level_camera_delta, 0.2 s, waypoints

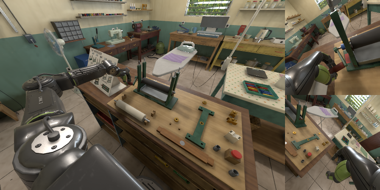R 457 177 -7, 0 100 0, 36 0 93, 25, tips 15 19 124, 15 75 125, 6 43 74, -10 40 66, -21 39 60. L -114 428 618, 16 99 6, -31 11 -94, 16, tips 15 -32 124, 23 -63 125, 5 -63 124, -10 -43 56, -22 -42 50. Base. Head 36 42. Camera 528, 0 67 74, 100 0 0

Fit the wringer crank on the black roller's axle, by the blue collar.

R499500500501500500501t500500500i499500500m500500500r500500500l501500499 L496496518504522504486t501483494i499509497m500509496r500501500l501501501 B500500500
